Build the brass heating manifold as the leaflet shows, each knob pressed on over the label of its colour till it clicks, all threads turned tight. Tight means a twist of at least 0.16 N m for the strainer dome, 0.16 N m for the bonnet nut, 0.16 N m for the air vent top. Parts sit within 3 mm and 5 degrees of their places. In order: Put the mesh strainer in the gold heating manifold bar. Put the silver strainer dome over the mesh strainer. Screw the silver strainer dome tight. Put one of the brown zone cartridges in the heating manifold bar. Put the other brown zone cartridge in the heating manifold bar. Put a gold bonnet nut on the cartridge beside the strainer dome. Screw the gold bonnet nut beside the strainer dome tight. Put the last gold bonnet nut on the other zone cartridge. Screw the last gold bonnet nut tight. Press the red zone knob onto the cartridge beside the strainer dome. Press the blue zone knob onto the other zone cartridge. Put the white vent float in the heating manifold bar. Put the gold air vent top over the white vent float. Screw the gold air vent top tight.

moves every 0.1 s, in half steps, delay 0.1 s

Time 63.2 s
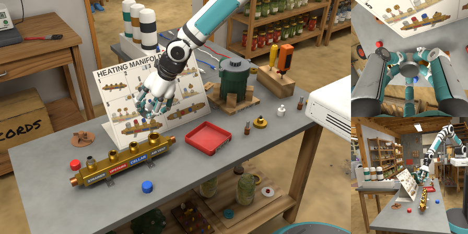C535 R472643467455589509565540435035t500477646i523493646m514521646r484522646l476492645e576520445

Rt499529481m478463467l533516476 B498518500
R500498496 B497528501
B496536501
B496543501
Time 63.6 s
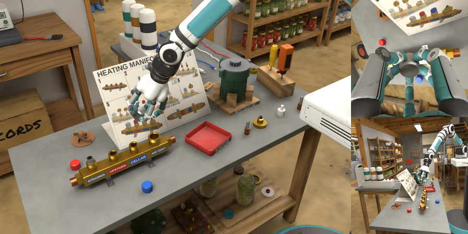C535 R463643460455589509565540435035t500477646i523493646m514521646r484522646l476492645e567521438

B496547501
B495550501
B494551501
B495550501
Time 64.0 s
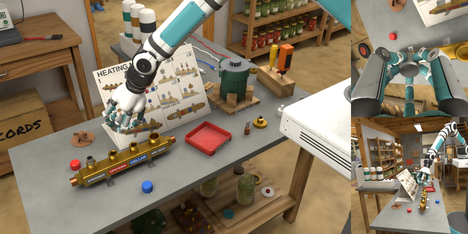C535 R445643447455589509565540435035t500477646i523493646m514521646r484522646l476492645e550520425

Rt499529481l533516477 B495547501
Rt499529481 B496543500
Rt499529481 B496537500
Rt499529481 B497529501
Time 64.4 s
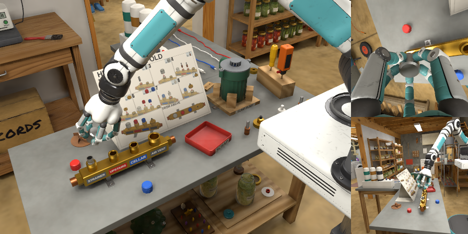C535 R430643435455589509565540435035t500477646i523493646m514521646r484522646l476492646e535520414

Rt499529481 B498520501
Rt499529481 B499511500
Rt499529481
Rt499529481
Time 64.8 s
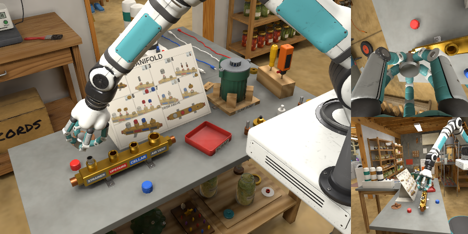C535 R425643431455589509565540435035t500477646i523493646m514521646r484522646l476492646e530520410

Rt499529481
Rt499529481
Rt499529481
Rt498529481
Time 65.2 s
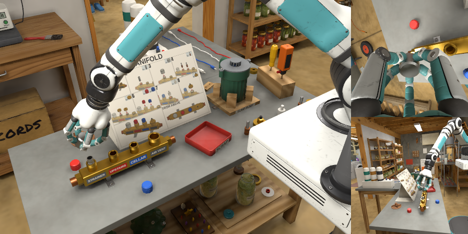C535 R426643431455589509565540435035t500477646i523493646m514521646r484522646l476492646e530520410

Rt498529481
Rt498529481l532517476
Rt498529481
Rt498529481
R503498499500500496500t498529481r523464468
R503498499498500486500t498529481
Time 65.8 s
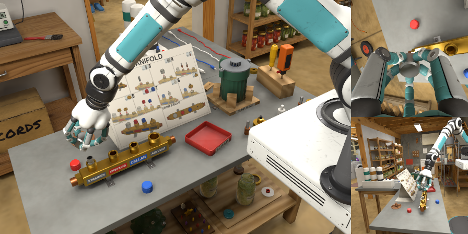C535 R426643431456589509565539435035t500477646i523493646m514521646r484522646l475493646e530521410

R500498500495500476500t498529481
R499500502493500471500t498529481i463516469
R501502503494500469500t498529481
R502502501493500466500t498529481i463516470l533516477
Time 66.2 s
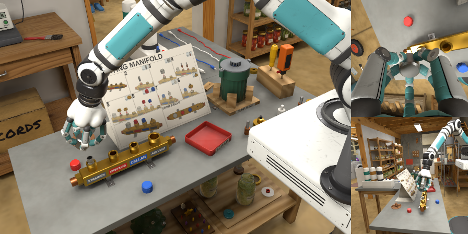C535 R426644432472596506571524434035t500477646i523493646m514521646r484522646l475493646e525527411

R503504499493500466500t498529481
R502506501493500466500t498529481
R504516502496500474500t498529481
R505536502499500488500t498529481
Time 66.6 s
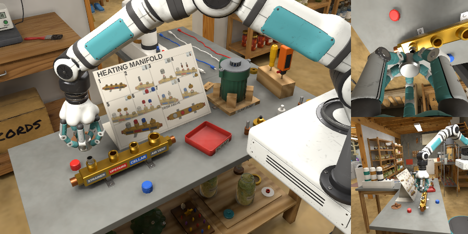C535 R426645432497600501574503433035t500477646i523493646m514521646r484522646l476493646e518539413

R508536501499500497500t498529481
R506518501t498529481m478462467
Rt498529481
Rt498529481
